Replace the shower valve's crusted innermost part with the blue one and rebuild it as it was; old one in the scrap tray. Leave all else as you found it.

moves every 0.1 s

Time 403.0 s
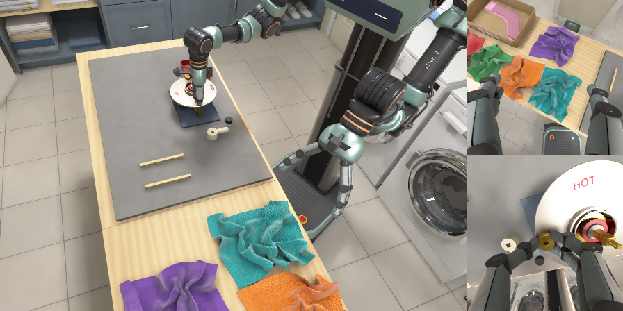C551 R479707480500600500486500599014t500483645i512515646m488513646e536659536 L548648351458582460431500572126t500575645i512426647m488426647e616653416

R501495501499554500500
R501495501499551501500
R501495501500533501500
Rt500521490m500484493
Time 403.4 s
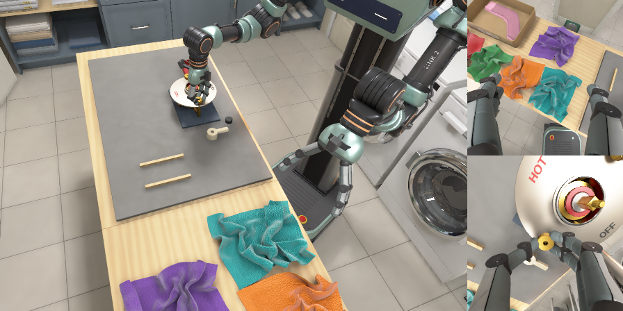C551 R479707480500600500552500586014t500483645i512515646m488513646e536659537 L548648351458582460431500572126t500575645i512426647m488426647e616653416

R501495500500502500500
hold
Rt500516493i500489496m500488495
R502496501500498501500t500506498i500496499m500496499
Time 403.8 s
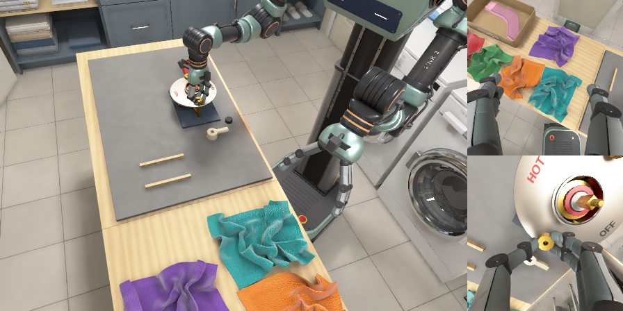C551 R479707480500600500552500585014t500483645i512515646m488513647e535659536 L548648351458582460431500572126t500575645i512426647m488426647e616653416

R502497501500496501500t500499500i500501500m500501500
R502497501500487500500t500498500i500502500m500502500
R501497501500476500500t500497500i500503500m500504500
R501498501500461500500t500497500i500504500m500505500
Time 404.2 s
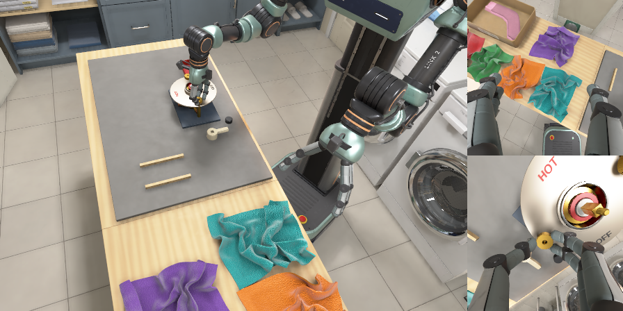C551 R479706481500600500530500595021t500479646i512517646m488516647e536659536 L548648351458581460431500572126t500575645i512426647m488426647e616653416

R500498501500450500500t500495499i500506500m500508500
R501498501500444500500t500495499
R501498500500444500500t500498500
R501498500500444500500
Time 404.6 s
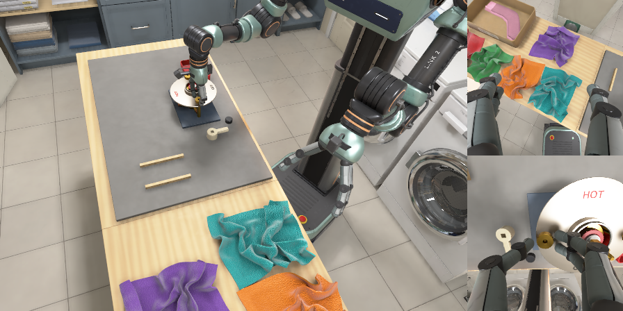C551 R480706481500600500454500589031t500474645i512522646m488523647e535659536 L548648351458582460431500572126t500575645i512426647m488426647e616653416

R500498500500445500500i500501500
R501499501500444500500t500501500
R501499501500444500500
R501499501499444500500
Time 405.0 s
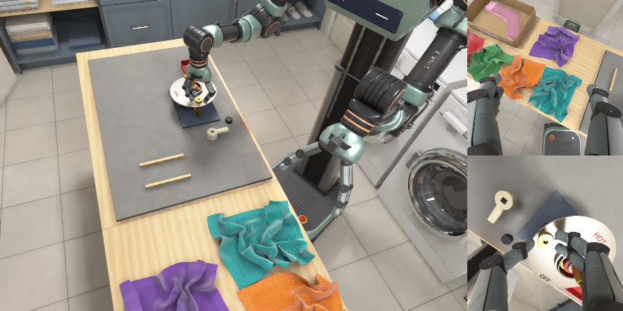C551 R479706481500600500404500528031t500475646i512523647m488523647e535659536 L548648351458581460431500572126t500575645i512426647m488426647e616653416

R501499500499445500500
R501499501500444500500
R501499500500443500500
R501499500500444500500
